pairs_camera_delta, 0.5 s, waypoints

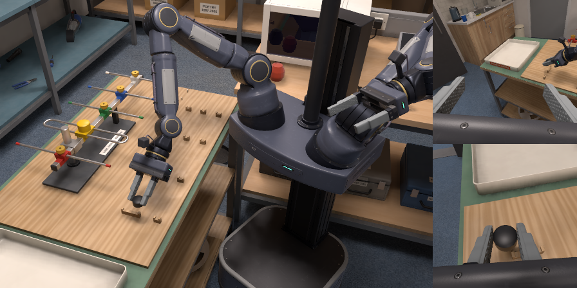R -221 154 1205, -36 91 -21, -90 -28 33, 32. L 291 -58 964, -90 43 -6, -24 -37 90, 110. Base. Camera 972, 1 -78 -62

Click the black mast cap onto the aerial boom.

R: position x=-119 y=-150 z=+57 rotation rx=-0.3 ry=+23.2 rz=+18.5 grip=-32 | L: position x=+0 y=+0 z=+0 rotation rx=-0.1 ry=+0.0 rz=+0.0 | base forward=+0 left=+0 turn_left=+0.0
